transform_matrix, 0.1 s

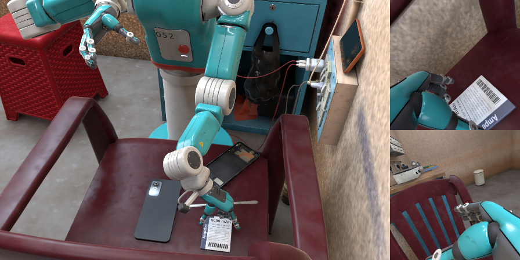R 445 6 825, 57 74 -36, 78 -62 -3, 63, tips 10 -8 81, 14 69 82, 3 70 83, -8 70 80, -19 69 68. L 486 196 455, 21 3 -98, 9 -100 -1, 47, tips 10 8 81, 10 -69 82, 4 -29 49, -7 -26 44, -14 -26 39. Camera 904 251 1110, -72 -18 -68, -23 97 -1
right matrix: 0.248 0.783 0.571 0.445 0.267 -0.622 0.737 0.006 0.931 -0.030 -0.363 0.825; gripper: 0.063; thumb: 0.010 -0.008 0.081; index: 0.014 0.069 0.082; middle: 0.003 0.070 0.083; ring: -0.008 0.070 0.080; little: -0.019 0.069 0.068
left matrix: 0.975 0.089 0.205 0.486 0.086 -0.996 0.026 0.196 0.207 -0.008 -0.978 0.455; gripper: 0.047; thumb: 0.010 0.008 0.081; index: 0.010 -0.069 0.082; middle: 0.004 -0.029 0.049; ring: -0.007 -0.026 0.044; little: -0.014 -0.026 0.039

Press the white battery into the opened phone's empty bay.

right matrix: 0.247 0.783 0.571 0.445 0.266 -0.622 0.737 0.006 0.932 -0.030 -0.362 0.825
left matrix: 0.975 0.089 0.205 0.487 0.085 -0.996 0.026 0.195 0.206 -0.007 -0.978 0.449; middle: 0.004 -0.028 0.050; little: -0.014 -0.026 0.040
